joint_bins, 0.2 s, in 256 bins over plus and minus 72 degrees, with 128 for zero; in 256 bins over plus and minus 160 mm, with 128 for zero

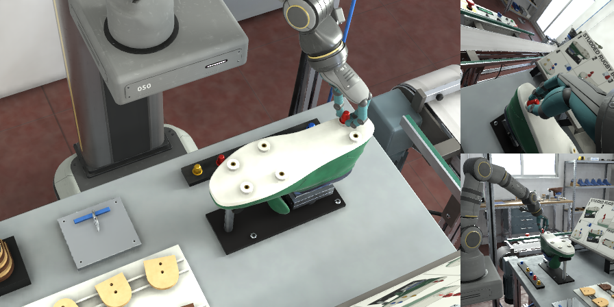R joints -27 10 -1 112 -8 22 12, 477 212 204, 0 1 -100, 94 35 0, 7, tips 11 29 104, 20 46 105, 6 51 106. Torso joints 570. Base. Camera 1104 -370 1223, -51 29 -81, 44 90 5

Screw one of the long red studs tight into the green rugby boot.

104 132 111 123 102 144 183 0 129 127 128 128 128 128 128 128 128 128 128 128 128
